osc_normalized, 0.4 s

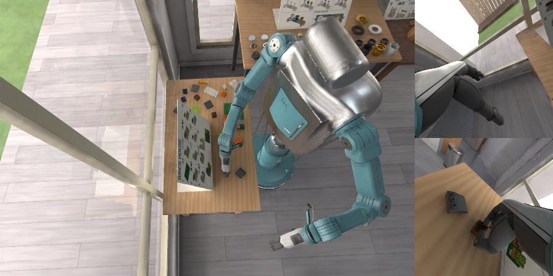R 426 22 14, 0 0 -100, 50 86 0, 8, tips 18 30 106, 18 62 107, 7 44 71. L 400 439 282, 0 0 -100, -100 0 0, 96, tips 15 12 123, 21 -106 124, 4 -106 125. Base. Camera 648 279 1332, -15 -34 -93, -89 45 -2

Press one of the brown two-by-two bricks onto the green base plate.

[-0.059, -0.073, 0.092, 0.000, 0.001, 0.119, 1.00, 0.000, 0.006, 0.000, 0.001, -0.011, 0.000, 0.000, 0.001, -0.026, 0.000, 0.000, 0.000, 0.000, 0.000, 0.000, -1.00, 0.000, 0.000, 0.000, 0.000, 0.000, 0.000, 0.000, 0.000, 0.000, 0.000, 0.000, 0.000]
